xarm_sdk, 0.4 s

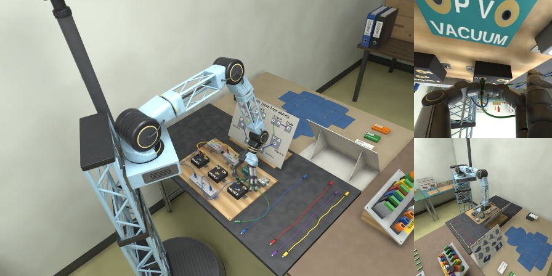R 498 102 67, -60 -33 -73, 49 -87 -1, 5, tips 0 -16 159, 30 101 174, 0 12 161, -30 95 176. Camera 100 -960 1393, 17 74 -66, 94 -32 -11
arm.set_servo_cartesian([497.9, 102.1, 67.3, -179.0, 43.4, 30.3])
arm.set_gripper_position(27)
arm.move_thumb(0.0, -16.3, 158.8)
arm.move_index(30.3, 101.3, 174.5)
arm.move_middle(0.0, 11.8, 160.9)
arm.move_ring(-30.3, 94.8, 176.3)

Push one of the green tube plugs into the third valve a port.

arm.set_servo_cartesian([494.8, 100.1, 69.5, -179.0, 43.5, 30.3])
arm.set_gripper_position(57)
arm.move_thumb(0.0, -18.6, 158.6)
arm.move_index(30.3, 106.3, 171.8)
arm.move_middle(0.0, 15.4, 160.9)
arm.move_ring(-30.3, 99.8, 173.3)
